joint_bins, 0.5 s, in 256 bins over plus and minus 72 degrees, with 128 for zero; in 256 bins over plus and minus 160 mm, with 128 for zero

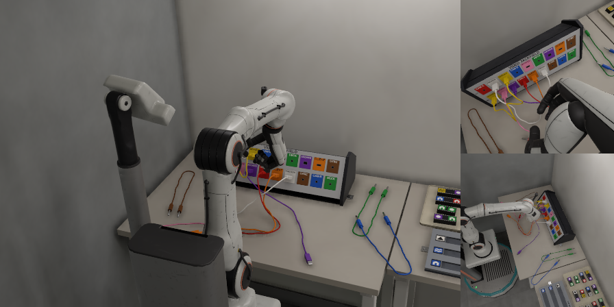R joints 2 -3 107 -1 74 34, 551 121 210, -9 75 -65, 52 -52 -68, 17, tips 24 40 155, 25 94 156, 9 62 106, -14 57 94, -30 56 85. Torso joints 363. Base. Camera -967 -510 1178, 79 36 -50, 38 -92 -7

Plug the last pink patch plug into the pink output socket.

110 118 142 131 100 86 32 128 128 128 128 128 128 128 128 128 128 128 128 128 128 128 128 128 128 128
